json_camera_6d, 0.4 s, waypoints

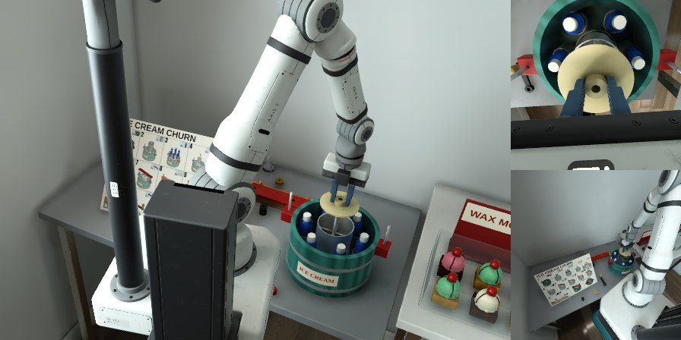R 224 77 1377, -6 80 60, 92 28 -29, 28. Base. Camera 1852, 6 -80 -59
{"arm": {"position": [0.224, 0.077, 1.377], "rotation": [0.395, -0.530, 0.751, 0.917, 0.279, -0.285], "gripper": 0.028}, "base": [0.000, 0.000, 0.000]}

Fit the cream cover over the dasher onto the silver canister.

{"arm": {"position": [0.223, 0.094, 1.389], "rotation": [0.395, -0.531, 0.750, 0.917, 0.279, -0.286], "gripper": 0.022}, "base": [0.000, 0.000, 0.000]}
